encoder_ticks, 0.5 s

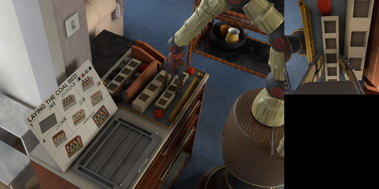R joints 16 14 35 103 0 28 -92, 494 -135 47, -1 0 -100, 97 -24 -1, 53. Torso joints 219. Base. Camera 297 1135 1369, 18 -65 -73, -96 -28 1
2234,2206,2447,3222,2048,2366,997,53,219,0,0,2048

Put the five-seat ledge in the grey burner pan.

2163,2127,2401,3249,2043,2460,1073,44,219,0,0,2048
